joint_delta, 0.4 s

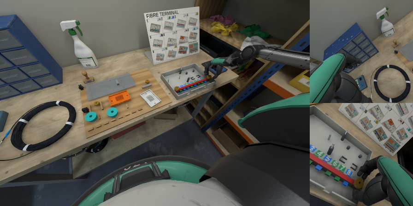R joints 48 93 -61 95 96 -37 -8, 462 -495 955, 0 1 -100, 99 14 0, 34, tips 15 22 125, 23 71 125, 6 71 125, -10 40 66, -21 39 60. L joints 94 86 -41 117 89 -105 37, 361 378 1301, 0 -1 -100, -99 -16 0, 96, tips 15 12 123, 21 -106 124, 4 -106 125, -13 -107 122, -28 -104 102. Torso joints 319. Base. Head -18 52. Camera 95 -23 1364, 54 -19 -82, -30 -95 2

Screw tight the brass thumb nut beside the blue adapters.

R499501498500510503488497t500503500i500498500m500498500r500500499l501500499 L500500500500500500500500 B500500500
